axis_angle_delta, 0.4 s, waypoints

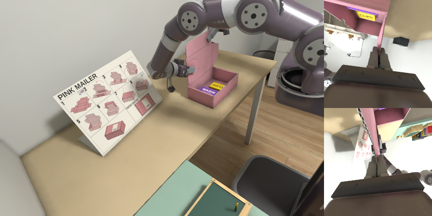R 523 -57 253, 0 90 -43, -100 1 2, 7. L 519 87 155, -9 -90 -42, 100 -8 -5, 9. Base. Camera 16 724 605, 60 -49 -64, -72 -68 -15

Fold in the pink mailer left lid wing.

right position: 0.0 0.0 -0.2; gripper: 2.3
left position: 0.1 0.0 0.0; rotation: -0.17 -0.11 0.98 0.1; gripper: 0.0
base: 0.0 0.0 0.0
